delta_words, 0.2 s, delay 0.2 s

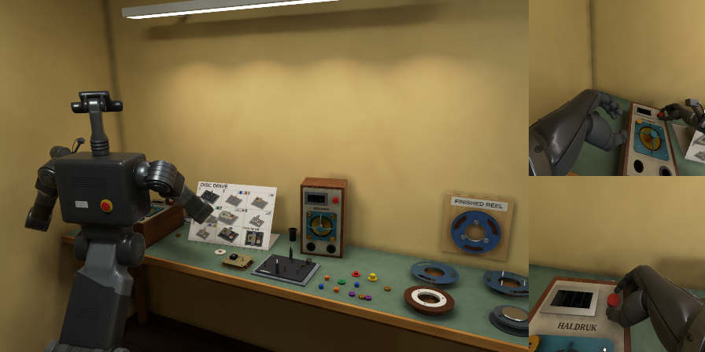R -507 686 2045, -39 87 31, 61 -1 79, 20, tips 15 23 124, 15 70 125, 7 45 63, -10 43 56, -22 42 51. L -793 495 1926, 70 71 9, 13 0 -99, 28, tips 15 -25 124, 24 -69 125, 7 -69 125, -10 -40 66, -21 -39 60. Base. Camera 836, -1 26 96, 100 2 0

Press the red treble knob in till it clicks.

R up 3 open 1t500499500i500501500m499498510r500497509l501498508 L right 0 open 1t500500500i500500500m500500500r500500500l500500500 B500500500
